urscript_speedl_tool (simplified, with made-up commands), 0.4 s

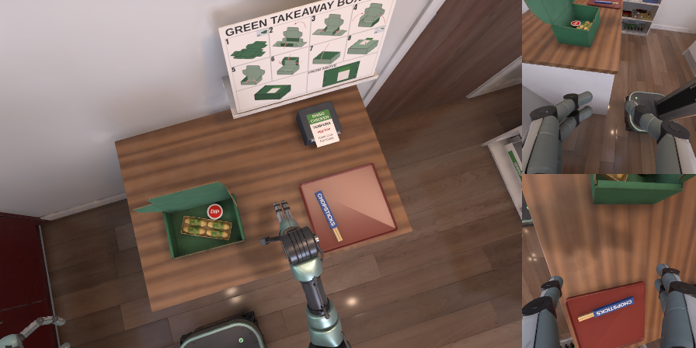R 72 1027 54, -6 98 21, -23 -22 95, 126, tips 0 -75 146, 12 74 147, -12 74 147. L -539 995 -230, 69 69 24, 35 -3 -93, 46, tips 0 32 146, 12 -31 147, -12 -31 147. Base. Camera 1147, 0 98 21, 100 0 0

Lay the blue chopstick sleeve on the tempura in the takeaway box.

right: speedl(in_tool([-0.042, -0.010, 0.001, 0.02, 0.00, 0.33]), a=5)
right: rq_move(37)
right: set_thumb([0.000, 0.030, 0.001])
right: set_index([0.000, -0.030, 0.000])
right: set_middle([0.000, -0.030, 0.000])
left: speedl(in_tool([0.000, 0.000, 0.000, 0.00, 0.00, 0.00]), a=5)
left: rq_move(163)
left: set_thumb([0.000, 0.000, 0.000])
left: set_index([0.000, 0.000, 0.000])
left: set_middle([0.000, 0.000, 0.000])
set_base([0.000, 0.000, 0.000])
